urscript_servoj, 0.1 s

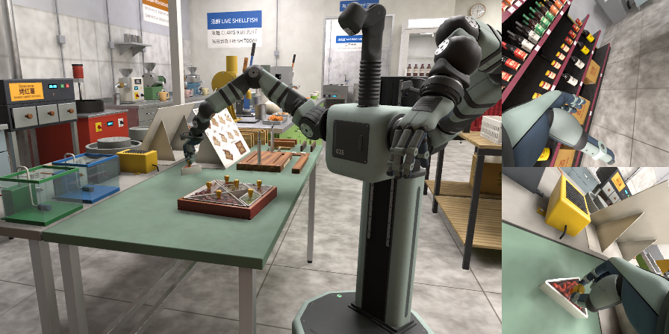R joints 152 44 -23 87 44 -7 18, 372 -667 54, 2 0 -100, -1 -100 0, 6, tips 13 25 105, 13 51 106, 6 36 62, -8 34 55. L joints 170 49 17 85 56 -28 -59, 502 449 264, 1 0 -100, -100 -8 -1, 81, tips 13 10 103, 18 -89 104, 3 -89 105, -11 -90 102. Torso joints 568. Base. Camera 1069 806 411, -55 -80 -23, -82 57 0
servoj([2.6489, 0.7766, -0.4090, 1.5118, 0.7672, -0.1183, 0.3204]) # right
rq_move(235) # right
set_thumb([0.013, 0.025, 0.105]) # right
set_index([0.013, 0.051, 0.106]) # right
set_middle([0.006, 0.036, 0.062]) # right
set_ring([-0.008, 0.034, 0.055]) # right
servoj([2.9751, 0.8468, 0.3008, 1.4800, 0.9726, -0.4813, -1.0216]) # left
rq_move(0) # left
set_thumb([0.013, 0.010, 0.103]) # left
set_index([0.018, -0.089, 0.104]) # left
set_middle([0.003, -0.089, 0.105]) # left
set_ring([-0.011, -0.090, 0.102]) # left
set_torso([0.568])
set_base([0.000, 0.000, 0.0000])

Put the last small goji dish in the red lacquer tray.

servoj([2.6561, 0.7731, -0.4120, 1.5150, 0.7695, -0.1211, 0.3190]) # right
rq_move(255) # right
set_thumb([0.013, 0.039, 0.101]) # right
set_index([0.014, 0.041, 0.102]) # right
set_middle([0.006, 0.036, 0.060]) # right
set_ring([-0.008, 0.034, 0.053]) # right
set_base([0.000, 0.000, 0.0002])
